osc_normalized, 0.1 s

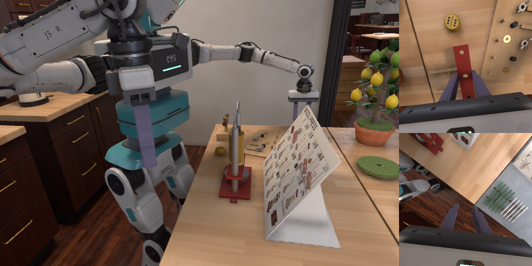R 400 -395 349, 0 0 -100, 77 -64 0, 42. L 480 547 80, 0 1 -100, -92 -39 0, 40. Base. Camera 720 -680 571, -52 75 -41, 83 55 -6

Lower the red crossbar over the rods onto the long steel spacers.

[0.000, 0.000, 0.000, 0.000, 0.000, 0.000, 0.34, -0.027, -0.124, 0.092, 0.000, 0.000, 0.000, 0.59, 0.000, 0.000, 0.000]
